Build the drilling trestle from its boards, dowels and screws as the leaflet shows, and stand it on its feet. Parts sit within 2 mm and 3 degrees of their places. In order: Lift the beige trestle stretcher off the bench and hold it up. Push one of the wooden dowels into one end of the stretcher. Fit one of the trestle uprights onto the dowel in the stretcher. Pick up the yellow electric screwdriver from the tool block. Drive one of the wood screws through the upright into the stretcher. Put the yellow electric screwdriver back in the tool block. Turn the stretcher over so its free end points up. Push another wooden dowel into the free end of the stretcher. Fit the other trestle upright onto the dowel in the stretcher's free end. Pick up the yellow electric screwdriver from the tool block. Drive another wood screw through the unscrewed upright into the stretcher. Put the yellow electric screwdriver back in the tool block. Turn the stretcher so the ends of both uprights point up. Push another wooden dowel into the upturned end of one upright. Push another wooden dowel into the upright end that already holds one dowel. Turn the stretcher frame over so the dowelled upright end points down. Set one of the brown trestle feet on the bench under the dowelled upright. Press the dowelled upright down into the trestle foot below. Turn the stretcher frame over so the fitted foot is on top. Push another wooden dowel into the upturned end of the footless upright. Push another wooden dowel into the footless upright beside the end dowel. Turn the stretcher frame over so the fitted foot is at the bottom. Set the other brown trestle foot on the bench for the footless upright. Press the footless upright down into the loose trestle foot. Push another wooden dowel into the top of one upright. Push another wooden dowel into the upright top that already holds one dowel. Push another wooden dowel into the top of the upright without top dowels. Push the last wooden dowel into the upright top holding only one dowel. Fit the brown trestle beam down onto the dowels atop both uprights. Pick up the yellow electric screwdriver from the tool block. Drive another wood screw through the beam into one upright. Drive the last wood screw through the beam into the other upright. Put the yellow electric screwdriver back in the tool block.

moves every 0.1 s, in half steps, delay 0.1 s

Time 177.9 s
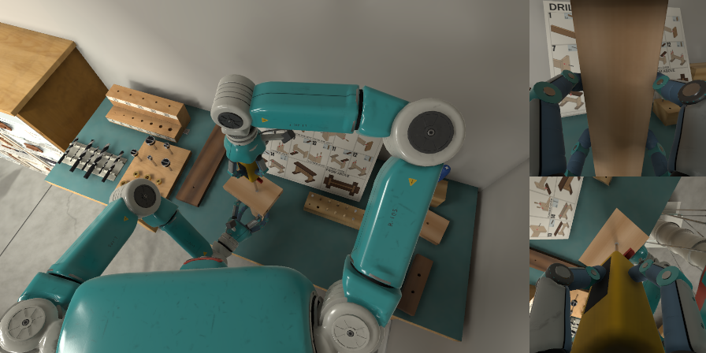C564 R480654329500600500432500427034t500475621i523500621m500523621r476500621e551601312 L478727332559500581557429458079t500547623i545500622m500455623r452500623e408673317

Li441492461m508560461r553493474
Li441492461m508560461r553493474
Li441492461m508560461r553493474
R503520500 Li441492461m508560461r553493474
Li441492461m508560461r553493474
R503522500 Li441492461m508560461r553493474
Li441492461m508560461r553493474
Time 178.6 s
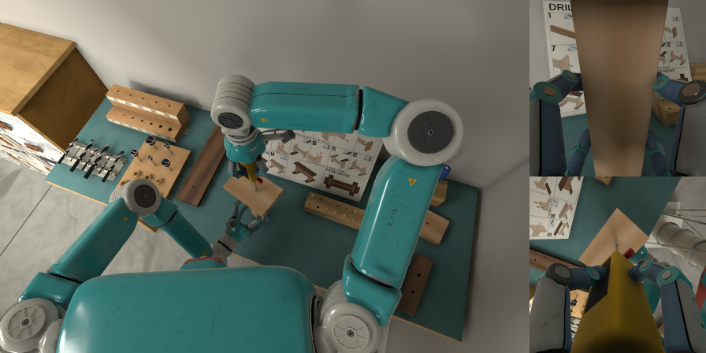C564 R480654329500600500432500426034t500475621i523500621m500523621r476500621e551601312 L478727332559500581556429458079t500547623i545500622m500455623r452500623e408673317

Li441492461m508560461r553493474
Li441492461m508560461r553493474
Li441492461m508560461r553493474
Li441492461m508560461r553493474
Li441492461m508560461r553493474
Li441492461m508560461r553493474
Li441492461m508560461r553493474
Li441492461m508560461r553493474
Li441492461m508560461r553493474
Li441492461m508560461r553493474
R503520500 Li441492461m508560461r553493474
Li441492461m508560461r553493474
R503522500 Li441492461m508560461r553493474
Li441492461m508560461r553493474
Li441492461m508560461r553493474
Li441492461m508560461r553493474
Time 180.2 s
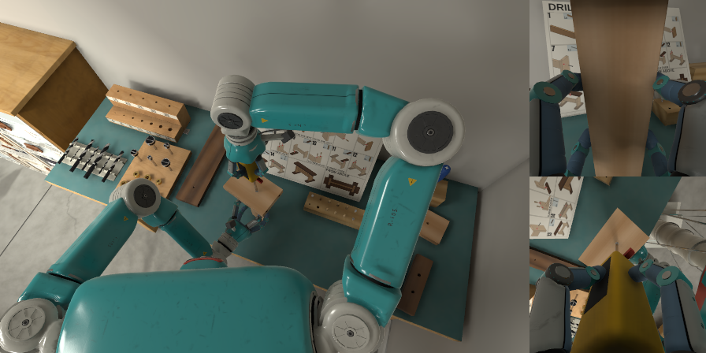C564 R480654329500600500432500426034t500475621i523500621m500523621r476500621e551601312 L478727332559500580556429458079t500547623i545500622m500455623r452500623e408673317

Li441492461m508560461r553493474
Li441492461m508560461r553493474
R503504500 Li441492461m508560461r553493474
R503464500 Li441492461m508560461r553493474
R503442500 Li441492461m508560461r553493474
R501452496 Li441492461m508560461r553493474
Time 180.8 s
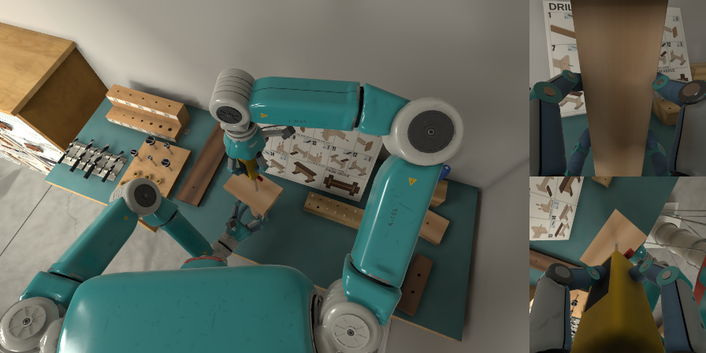C564 R481648329500600499431500427034t500475621i523500621m500523621r476500621e550599311 L478727332559500581557429459079t500548623i545500622m500455622r452500623e408673317

R500474494 Li441492461m508560461r553493474
R499480499 Li441492461m508560461r553493474
R517482505500504500500 Li441492461m508560461r553493474
R552484512500514500500 Li441492461m508560461r553493474
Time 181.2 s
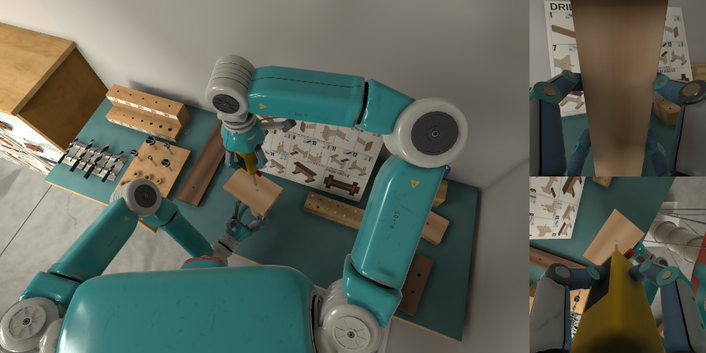C564 R481644329500600499431500428034t500475621i523500621m500523621r476500621e550598310 L478727332558500581557429459079t500548623i545500622m500455622r452500623e408673317

R580488519500520500500 Li441492461m508560461r553493474
R589490521500522500500 Li441492461m508560461r553493474
R592488524500524500500 Li441492461m508560461r553493474
R596482525500524500500 Li441492461m508560461r553493474
